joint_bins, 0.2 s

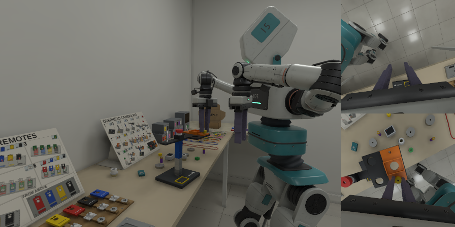R joints 115 26 -100 108 -69 83 146, 390 -59 219, 2 3 -100, -92 -40 -3, 22. L joints 112 59 -88 129 -68 99 -149, 321 221 238, -1 0 -100, 66 75 0, 45. Torso joints 354. Base. Camera 658 953 429, -9 -99 -12, -100 9 0

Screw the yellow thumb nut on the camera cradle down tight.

127 128 129 128 127 128 131 69 128 128 128 128 128 128 128 89 128 128 128 128
